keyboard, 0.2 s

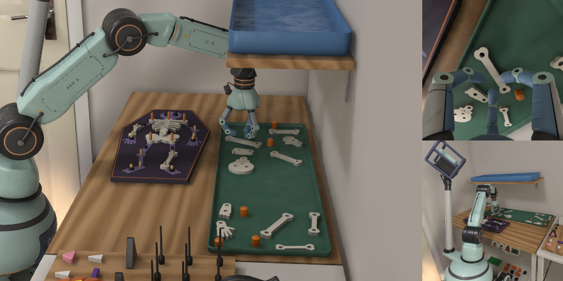R 96 716 1760, -1 100 0, 100 1 1, 31, tips 0 -24 133, 20 12 132, -21 12 132. Base. Camera 745, 0 38 92, 100 -1 0

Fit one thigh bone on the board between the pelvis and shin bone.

> f7
